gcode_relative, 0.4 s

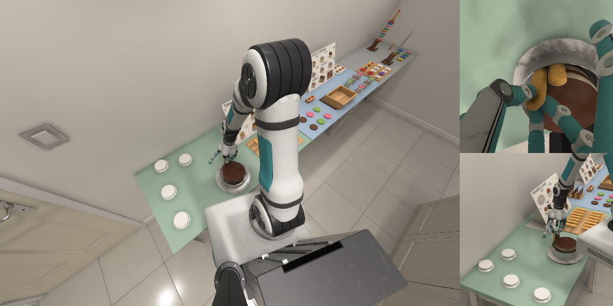R 441 46 134, -2 12 -99, -94 -35 -3, 8, tips 0 -14 146, 89 -29 145, 7 10 146, -6 9 147, -89 -29 145. Base. Camera 9 165 888, 51 -17 -84, -31 -95 0

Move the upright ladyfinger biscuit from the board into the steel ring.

G91 G1 X0.2 Y-1.7 Z-26.5 A-0.2 B-0.3 C0.0 S0.0
